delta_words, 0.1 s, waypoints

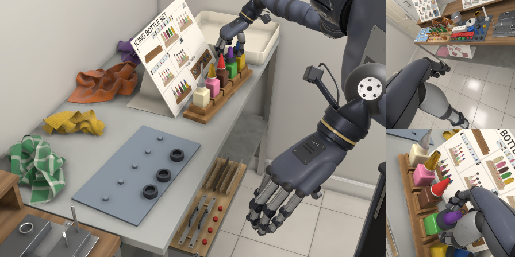R 136 866 1543, 1 100 0, -96 1 -28, 47, tips 15 16 125, 24 78 126, 6 77 125, -10 40 66, -21 39 59. L 144 560 523, 0 100 0, 90 0 44, 96, tips 15 12 123, 21 -106 124, 4 -106 125, -13 -107 122, -28 -104 102. Camera 997, 0 62 79, 100 0 0

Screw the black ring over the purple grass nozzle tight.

R left 2 down 1 ccw 28 close 1t500500500i500500500m500500500r500500499l500500500 L right 0
